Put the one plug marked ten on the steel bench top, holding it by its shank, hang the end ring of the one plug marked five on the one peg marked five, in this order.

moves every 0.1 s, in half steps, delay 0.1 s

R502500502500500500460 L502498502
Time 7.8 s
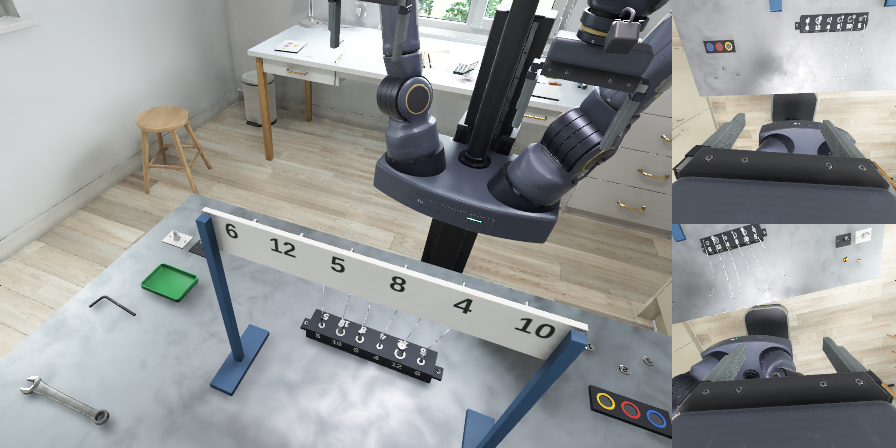C542 R515550427500600500412500548110e531511501 L585561377500600500412500548110e653511416

R501514488498500500460
R500536466494498503460
R498556448491496505500 L500500502
R498570436487496506500
R500576430487496506460
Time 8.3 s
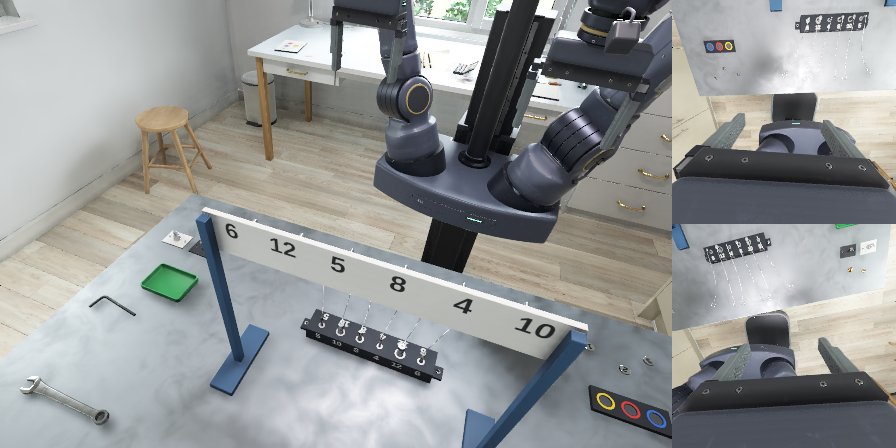C542 R514559418498600496412500547090e526512498 L585561378500600500412500548110e653511416

R500576430487496506460
R498576430487496506462
R498576430487496506500
R500576428485496506500
R500576428485496506500
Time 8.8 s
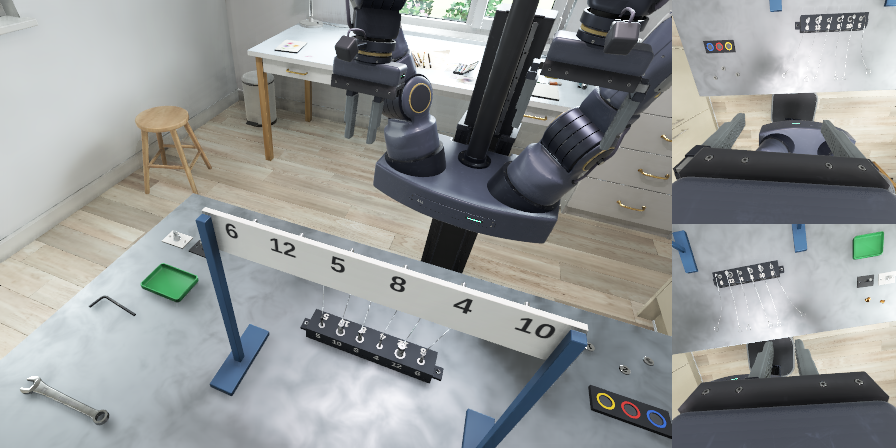C542 R513583397493598483410501543030e507517484 L585561377500600500412500548110e653511416

R498576430487496506500e448532436
R498576430487496506500e454536433
R498578428485496508500e462536430
R500576428485496508500
R500576430487496506500
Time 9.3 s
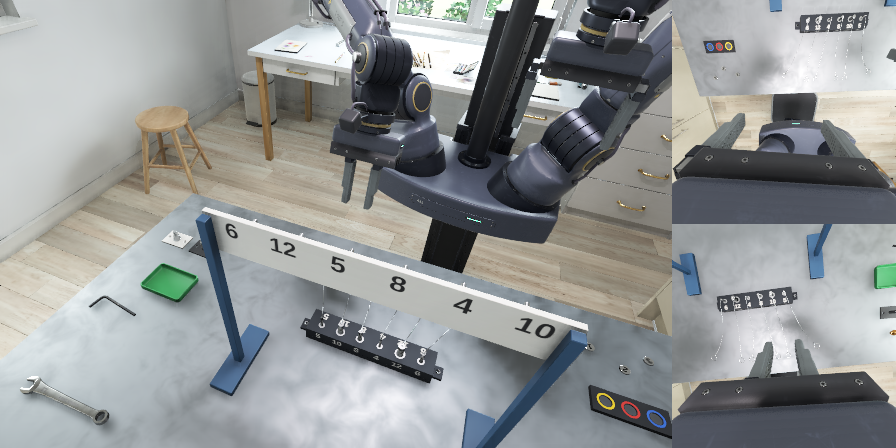C542 R513602379488595472408500540030e497525469 L585561378500600500412500548110e653511416

R498576430487498506500
R496576432487498506500
R494578436489496505500e486548431
R491580445493498505500e486552435
R488580453494500503500
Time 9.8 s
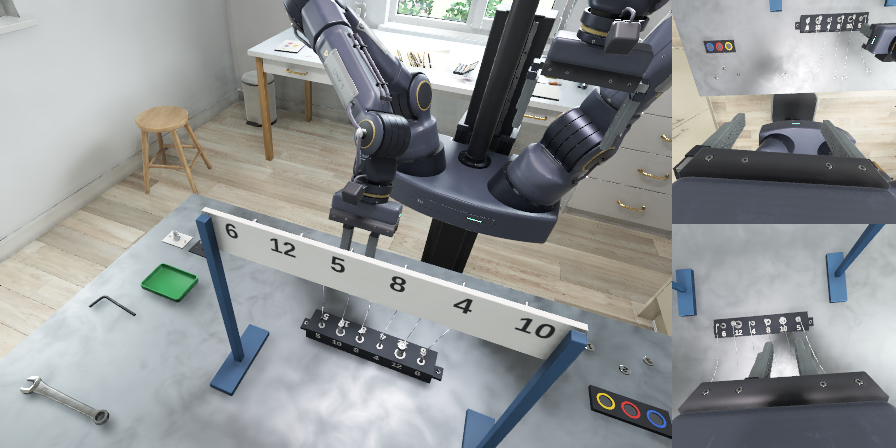C542 R512626359485591462407500537030e491539446 L585561377500600500412500548110e653511416

R488568465
R489552475
R492532487
R497512494
R500502500
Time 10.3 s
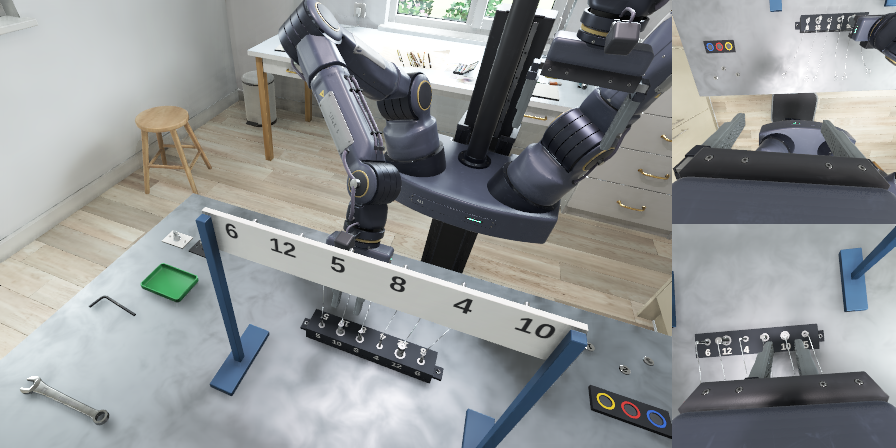C542 R510638353485591461407500537030e490546438 L585561377500600500412500548110e653511416

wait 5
R500496504
hold
hold
hold
R497520492
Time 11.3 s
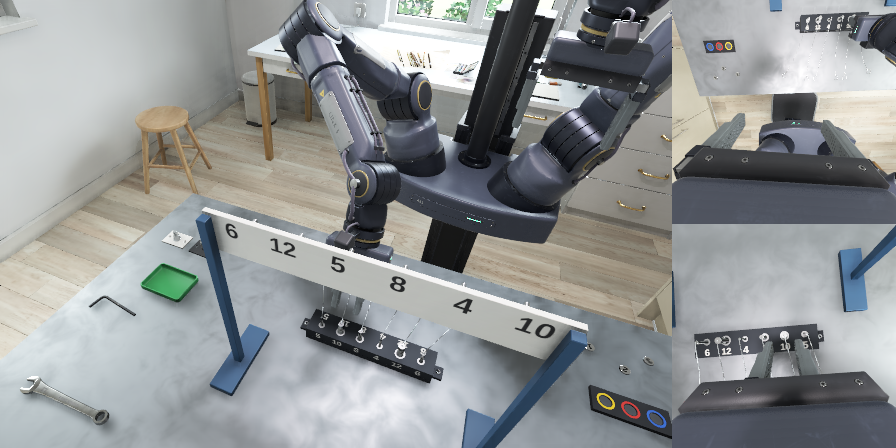C542 R510638353485591461407500537030e490546438 L585561378500600500412500548110e653511416

R494538485
R492540483
R492532487e494530483
R497522490
R499512494
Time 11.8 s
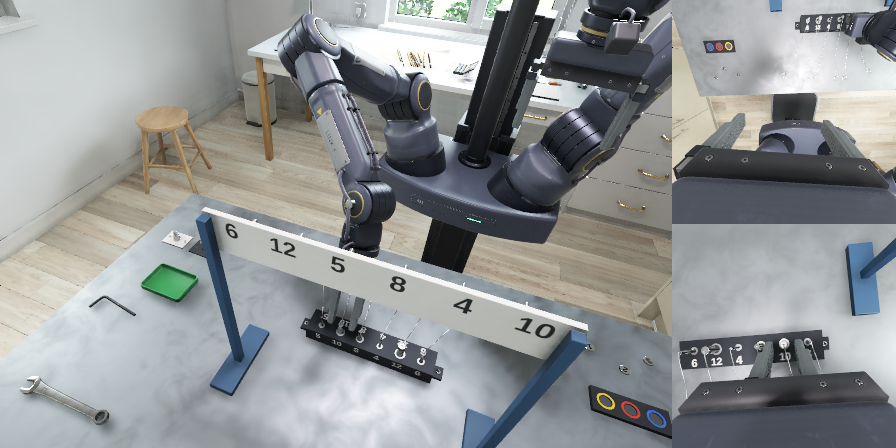C542 R508647349485591461407500537030e490553433 L585561377500600500412500548110e653511416

R500506498
hold
R500498502
hold
R500498502500498500470
hold
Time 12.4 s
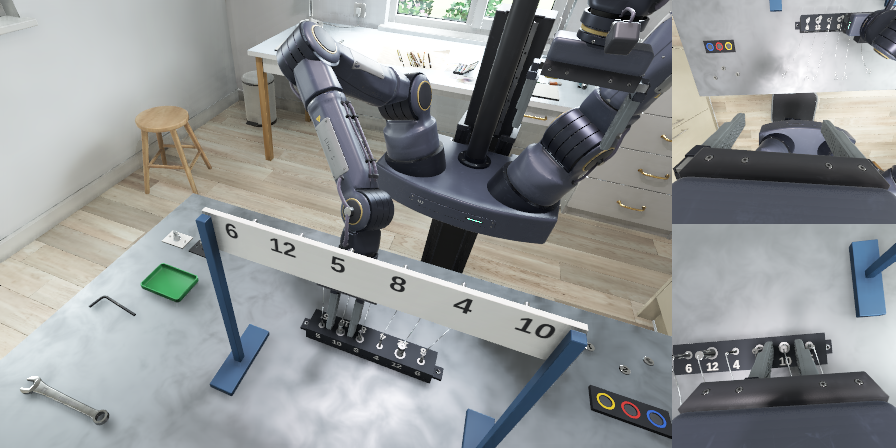C542 R508648349485591461407500537030e490554433 L585561378500600500412500548110e653511416

hold
hold
hold
hold
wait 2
R502484502
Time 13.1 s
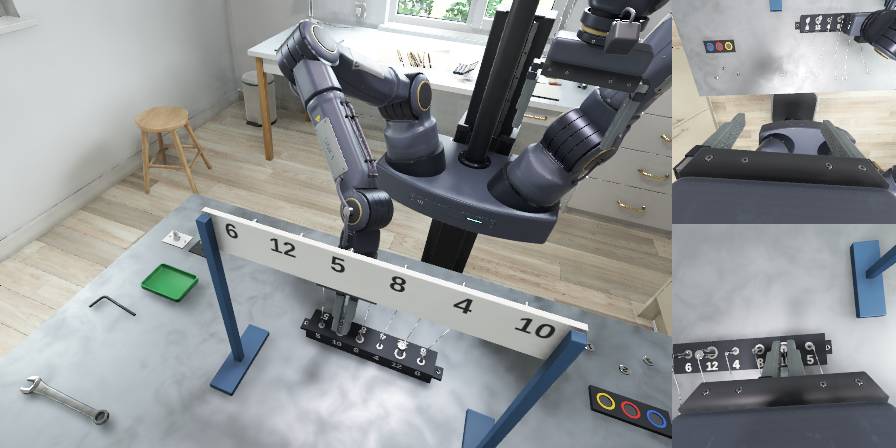C542 R508648349485591461407500536008e489554433 L585561377500600500412500548110e653511416

R502470502
R502464502
R502466504
R506472517
R512482531
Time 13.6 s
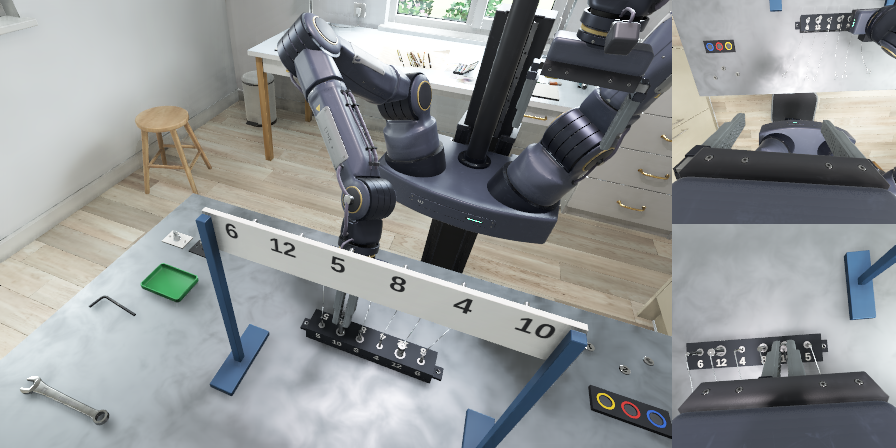C542 R508641349485591461407500536008e490550435 L585561378500600500412500548110e653511416

R517496544
R520510548
R512524535e496500504
R506534517e493514493
R503538508e494520485
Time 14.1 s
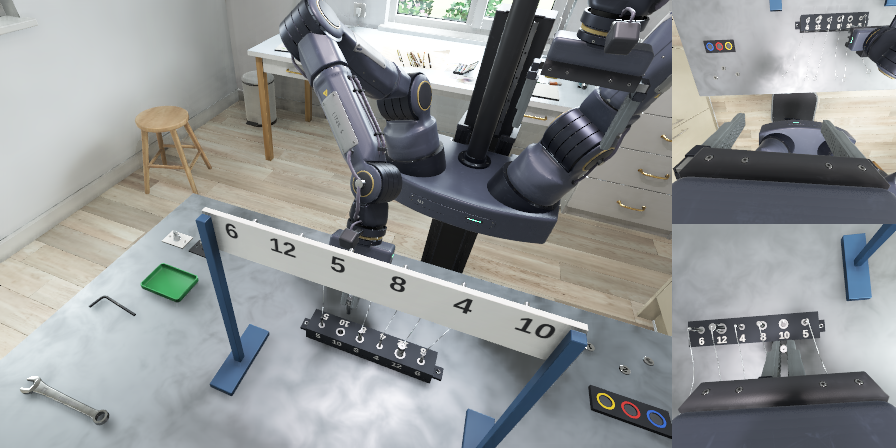C542 R512643359485591461407500536008e490547439 L585561378500600500412500548110e653511416

R502534504e496520484
R502526502
R500516502
R500506502
hold
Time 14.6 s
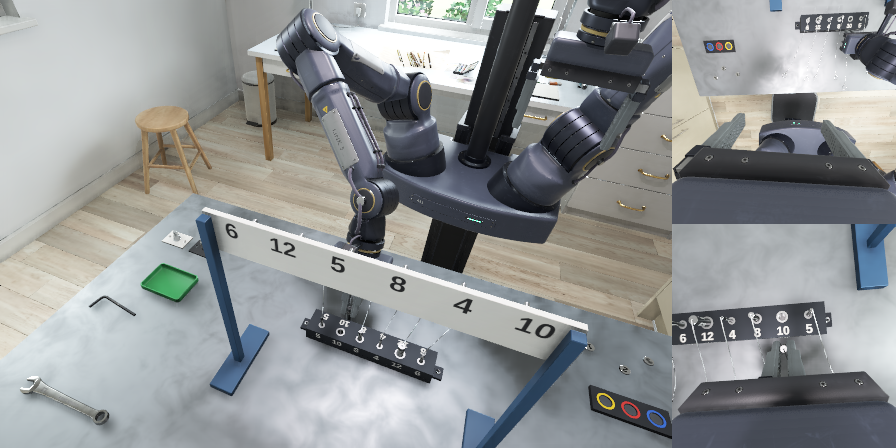C542 R512650359485591461407500536008e489550436 L585561377500600500412500548110e653511416

hold
hold
R500498502500502500513
hold
hold
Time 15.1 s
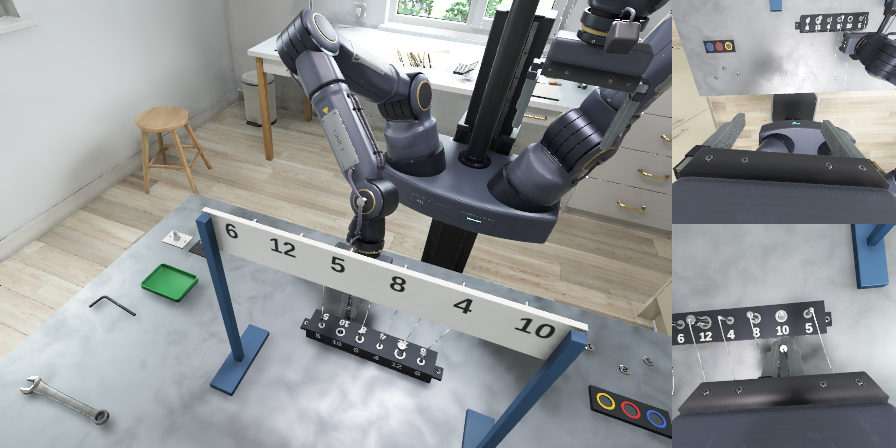C542 R512651359485591461407500537011e489550436 L585561377500600500412500548110e653511416

hold
hold
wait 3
R506472513
R509446527500498500500
R503448540506488501500
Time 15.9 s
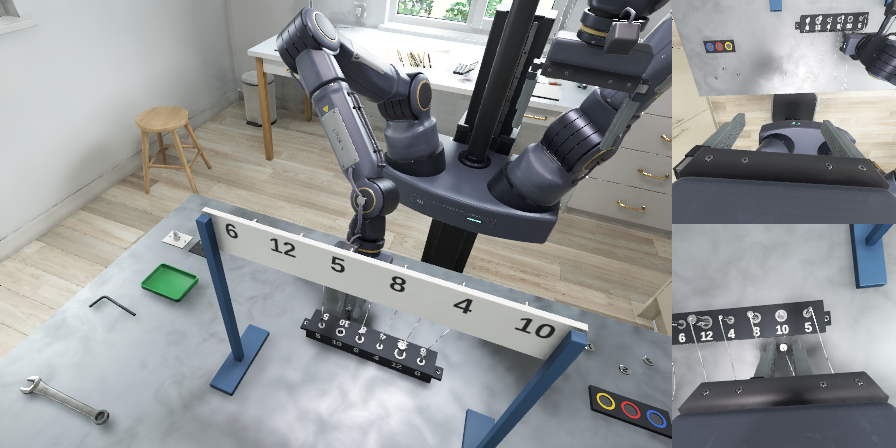C542 R512647361485591461407500537022e490545440 L585561377500600500412500548110e653511416

R492466549512480501500
R484488550516474498500
R480504551518470500500
R478508549518470500500
R478508549518470500500e473516531
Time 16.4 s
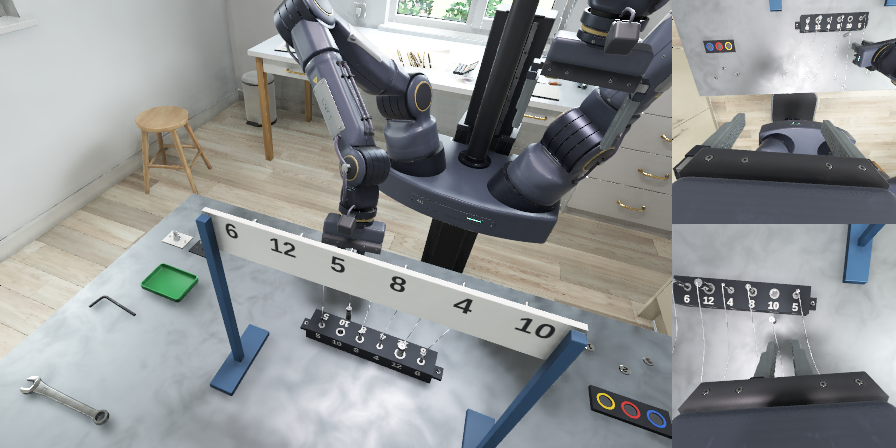C542 R510641373491595469402497518022e487542449 L585561378500600500412500548110e653511416

R476508551520470500500
R476508551520468500500
R476506549518468500500
R476506549518470500500
R474508551520470502500
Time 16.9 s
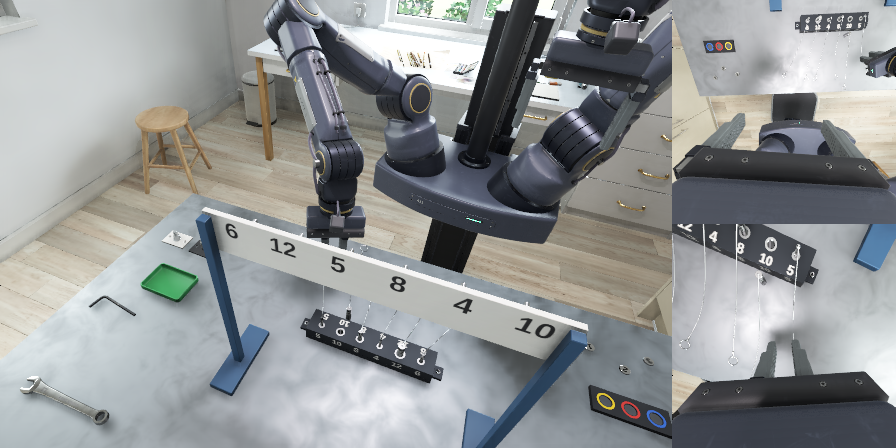C542 R503644386498599484401497489022e481545458 L585561378500600500412500548110e653511416

R476510549518472502500
R481528543514476500500
R484544536510484501500e480530500
R491546525506492499500e481532496
R497536512
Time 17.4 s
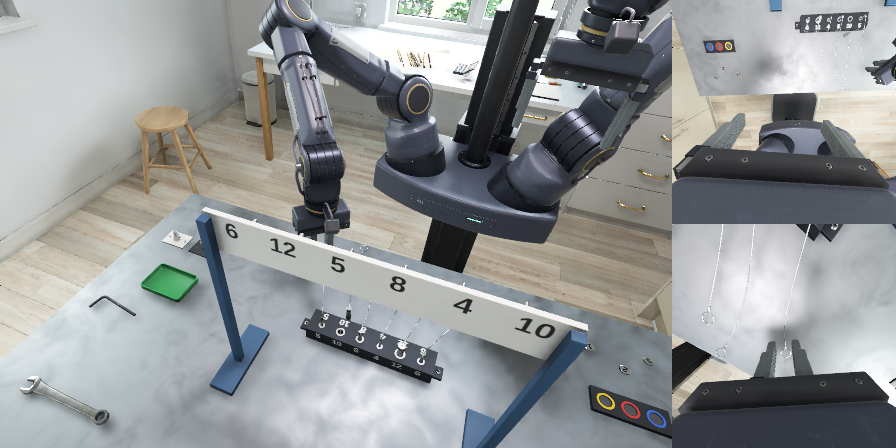C542 R497650398500600499406500466022e477549461 L585561378500600500412500548110e653511416

R498522504
R500508502500500502500
hold
R502498502
hold
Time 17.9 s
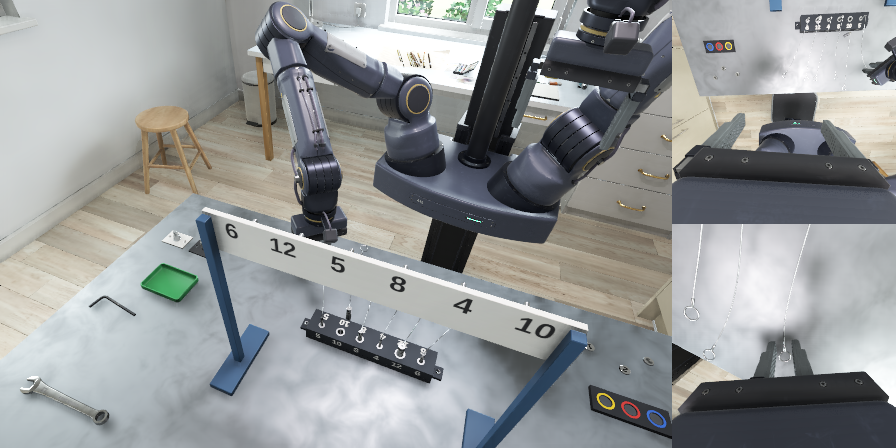C542 R496656399500600500406500465022e475552460 L585561378500600500412500548110e653511416

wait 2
R502502500
R502504500
R502506500
R502508500
R502508502
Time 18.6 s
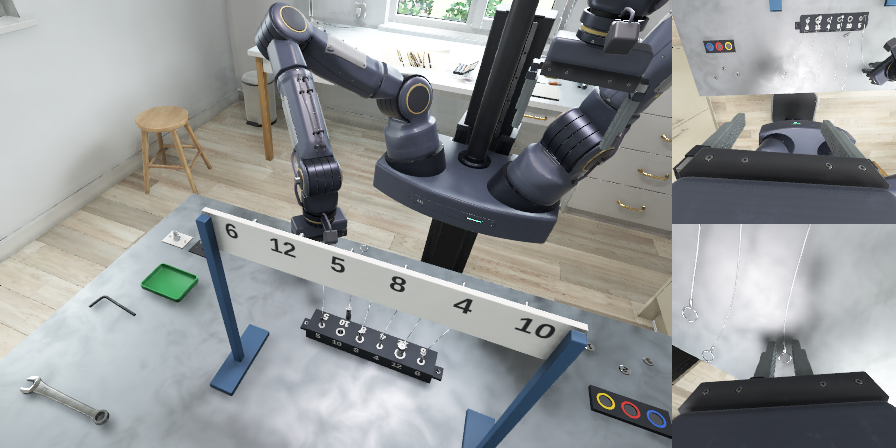C542 R496657399500600500406500465022e475553459 L585561378500600500412500548110e653511416

R502506502
R502498502
hold
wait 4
R500498502500500500478
hold
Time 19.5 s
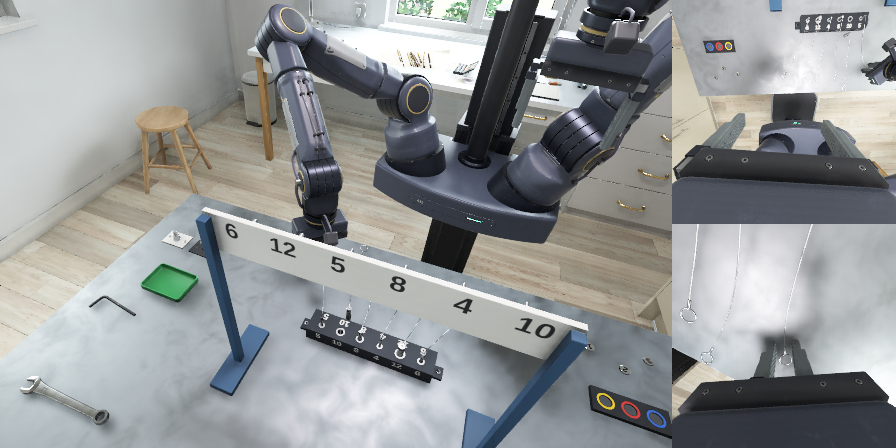C542 R496657399500600500406500465022e475553459 L585561378500600500412500548110e653511416

hold
hold
hold
hold
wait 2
R498472502501494506500
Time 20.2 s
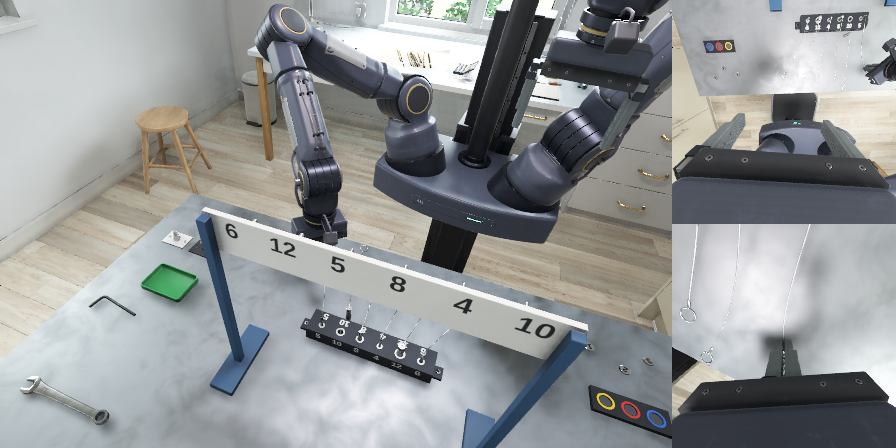C542 R496657399500600500406500465002e475553459 L585561378500600500412500548110e653511416

R494444503502486514500
R488426503505474528500
R482418502509462541500
R477412495510456549500e545446491
R476414487510456549500e539458491
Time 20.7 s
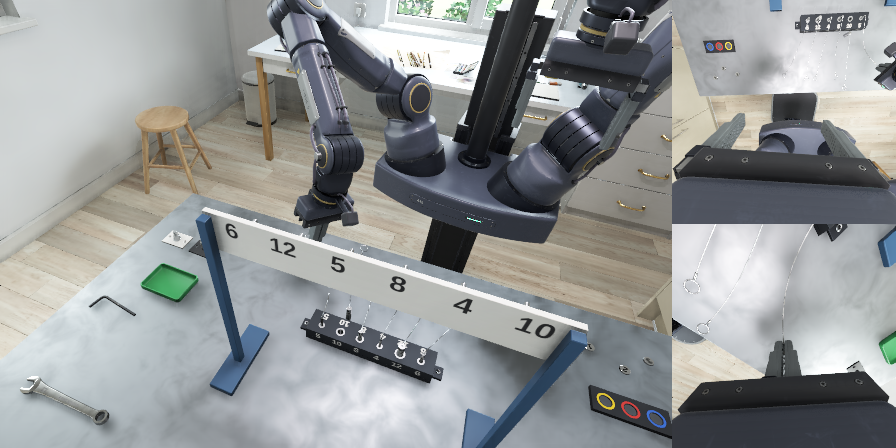C542 R492638399471596501423477440002e485539459 L585561378500600500412500548110e653511416

R475416477510454547500e537464488
R478418468510454547500e534470484
R483420458508454549500e534476480
R490424451508454549500e531484476
R500430448508456549500e529490472
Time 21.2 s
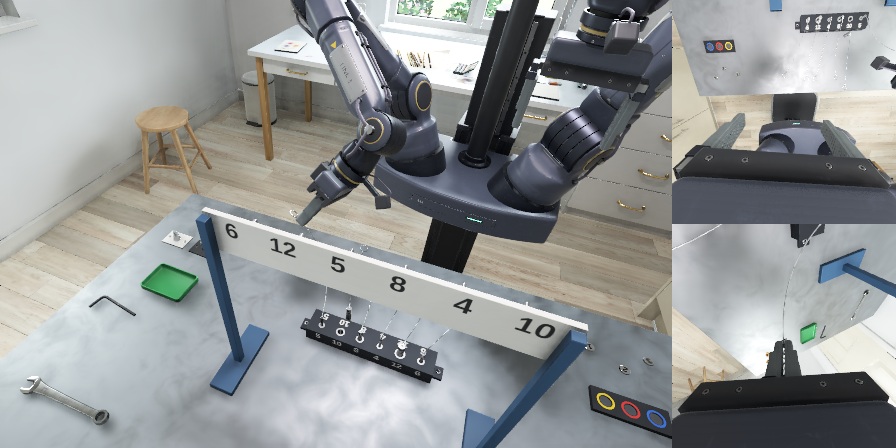C542 R487616389434574487472459413002e494531455 L585561378500600500412500548110e653511416

R510434444508456549500e527494469
R517442442508454549500
R523448437508452549500
R526456434508454547500
R529464436508456547500
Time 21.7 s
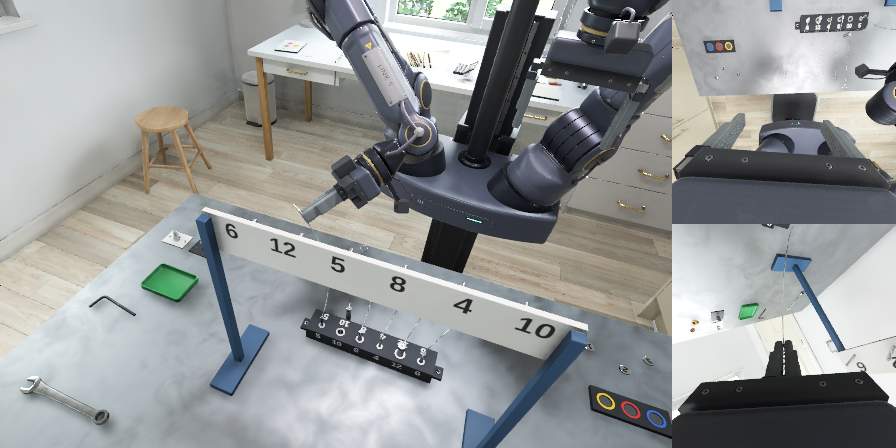C542 R491601372419540458529467410002e501530446 L585561377500600500412500548110e653511416

R529474436508454547500
R526478434508454547500
R521484435507456545500e501516474
R516488444506464538500e496514482
R507478461505474526500e498502498
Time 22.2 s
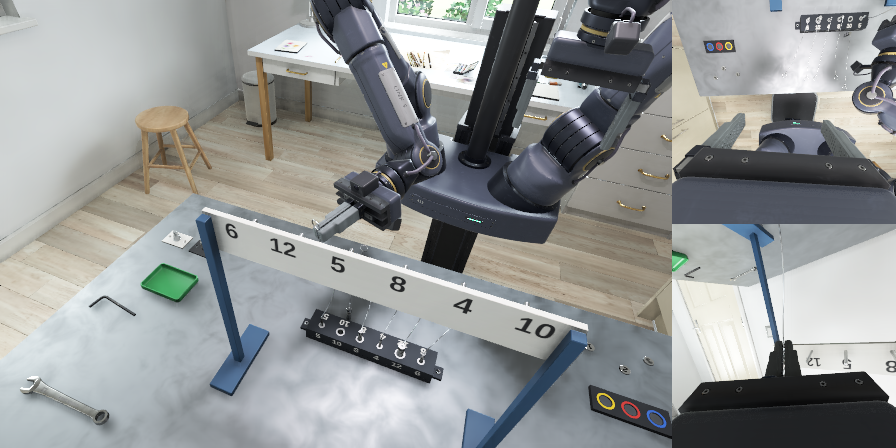C542 R497596354430512430570495429002e504533439 L585561377500600500412500548110e653511416

R503464477502486514500e502488516
R501456492501494506500e505480526
R504456498e507480523
R517466490
R534480480
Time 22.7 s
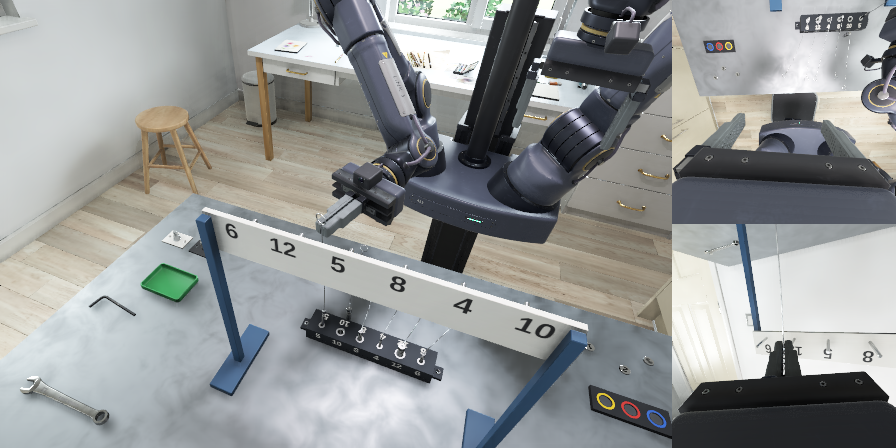C542 R499586350434509425575500434002e505529443 L585561378500600500412500548110e653511416

R551496470
R556506465
R540508465
R522504467
R506502481
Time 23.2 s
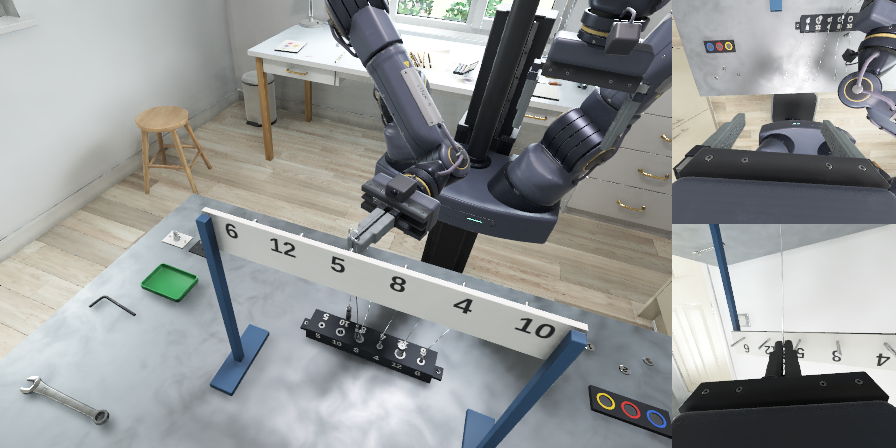C542 R510587340434509425575500434002e511533433 L585561377500600500412500548110e653511416

R501500494
hold
hold
hold
hold
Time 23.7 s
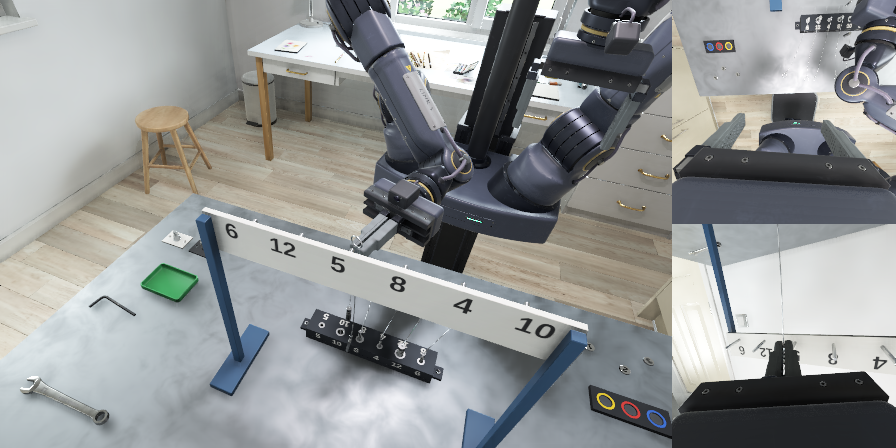C542 R510587339434509425575500434002e511534432 L585561377500600500412500548110e653511416

R497496494
R494494487
R491498479
R489500473e492516487
R486502469
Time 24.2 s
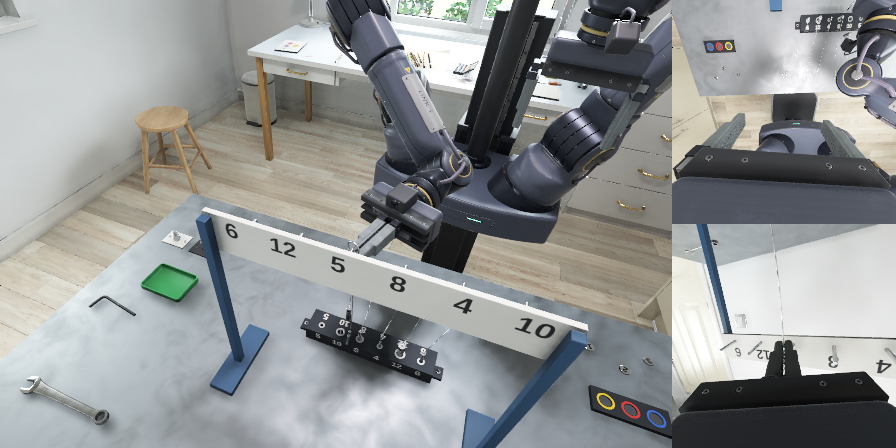C542 R508587335434509425575500434002e511535430 L585561377500600500412500548110e653511416

R486502469
R491504477
R494506487
hold
hold
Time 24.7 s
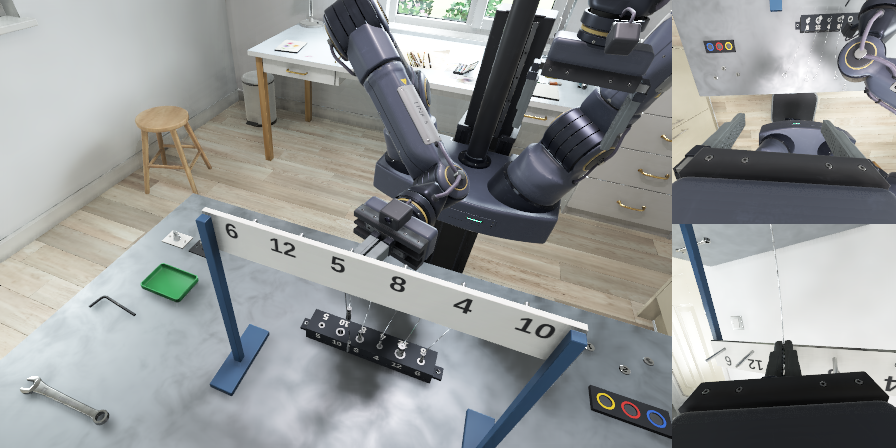C542 R506588329434509425575500434002e510538427 L585561377500600500412500548110e653511416

hold
R500498502
R500498502500500500528
hold
hold
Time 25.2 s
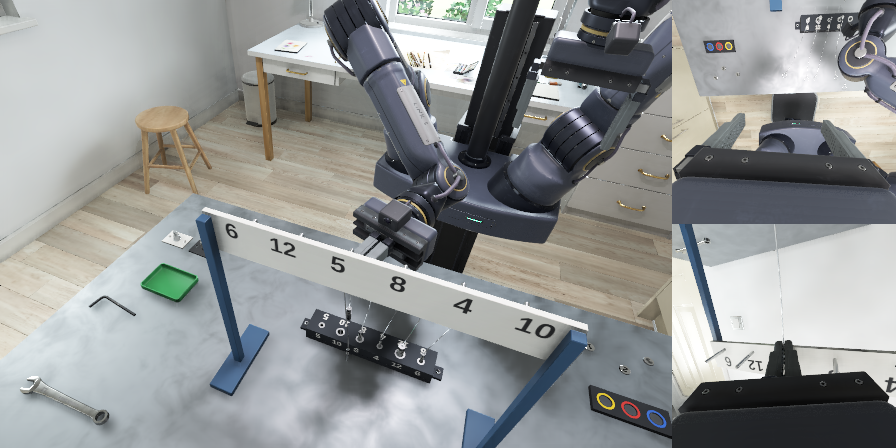C542 R506588329434509425575500434002e510538427 L585561377500600500412500548110e653511416

hold
hold
hold
hold
hold
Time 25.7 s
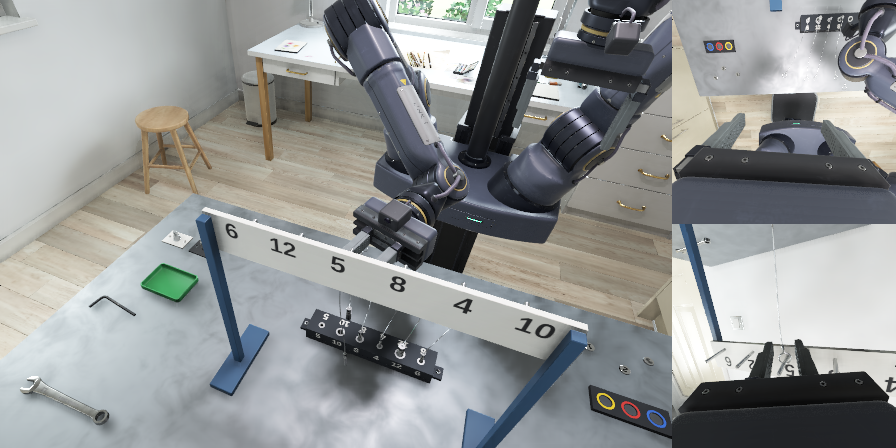C542 R506588329434509425575500434030e510538427 L585561377500600500412500548110e653511416

R517498522
R535498542
R549498555
R551498558e511486509
R544498551
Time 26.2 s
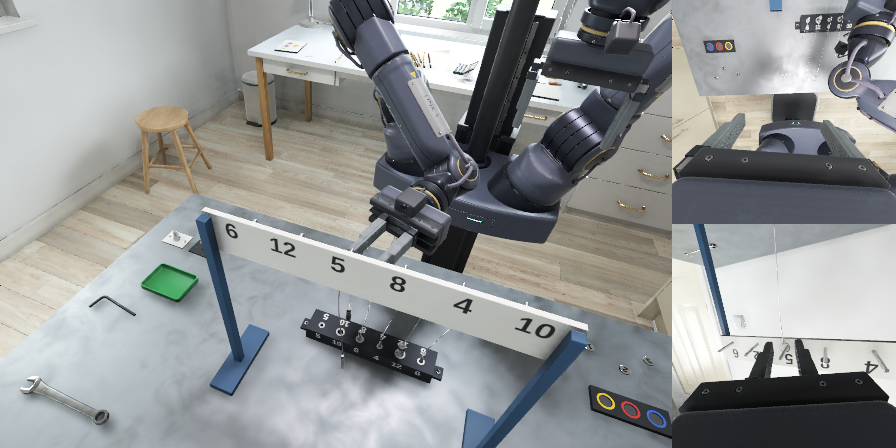C542 R515588339434509425575500434030e513535430 L585561378500600500412500548110e653511416

R535500542
R521498524
R507498509
hold
hold
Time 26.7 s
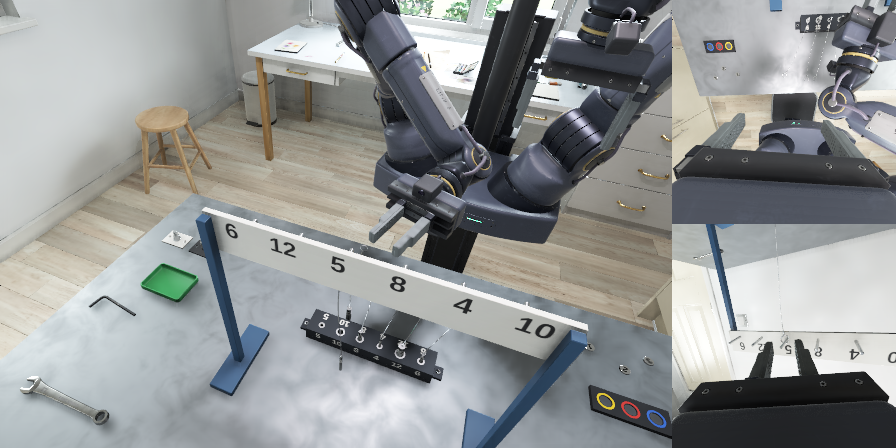C542 R520588345434509425575500434030e515533430 L585561377500600500412500548110e653511416

hold
hold
hold
hold
hold
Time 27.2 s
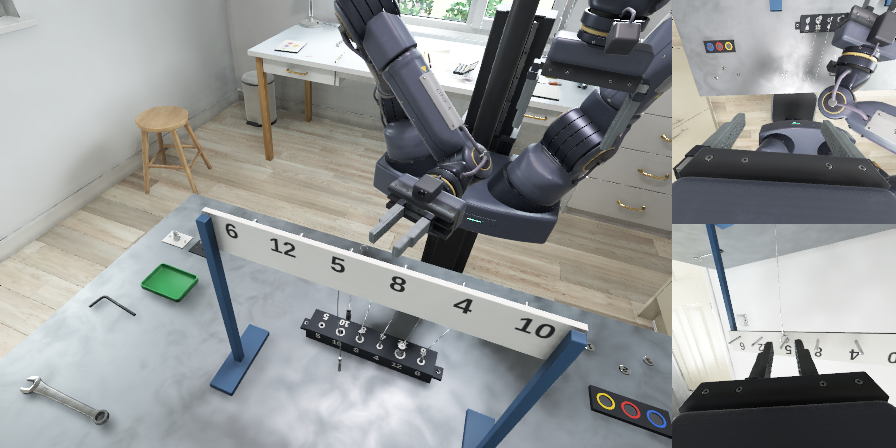C542 R520588345434509425575500434030e515533430 L585561377500600500412500548110e653511416

hold
hold
hold
hold
hold
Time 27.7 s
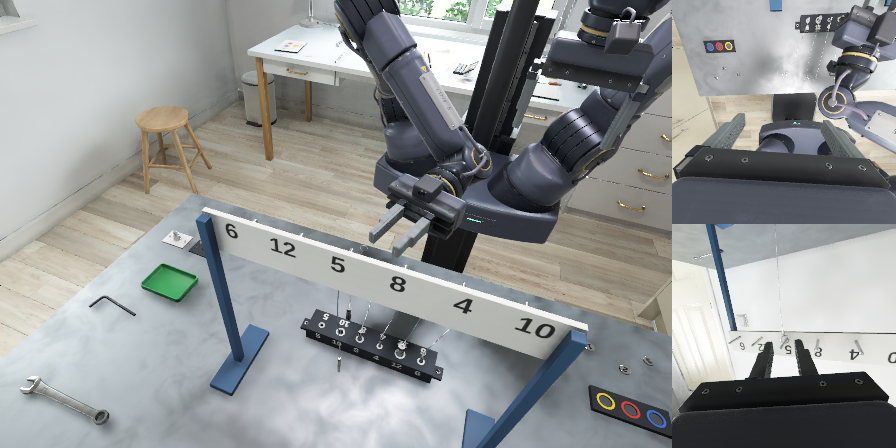C542 R520588345434509425575500434030e515533430 L585561377500600500412500548110e653511416

hold
hold
hold
hold
hold
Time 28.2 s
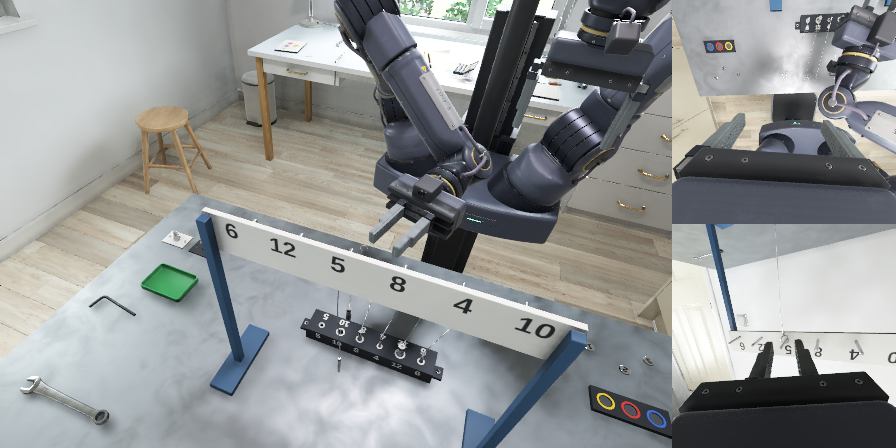C542 R520588345434509425575500434030e515533430 L585561377500600500412500548110e653511416

done
